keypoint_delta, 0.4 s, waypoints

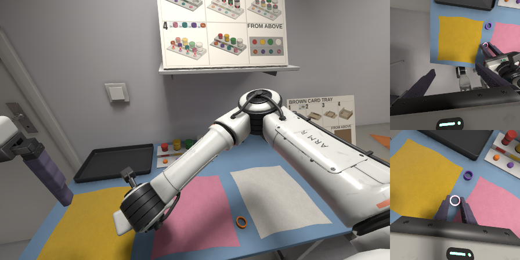R -158 466 245, -27 87 42, 84 0 54, 31. L -310 250 129, 0 100 0, 91 0 42, 128. Base. Head -25 32. Camera 490, 0 53 85, 100 0 0

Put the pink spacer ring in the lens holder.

R500481501526500516475499484 B500500500 E501501
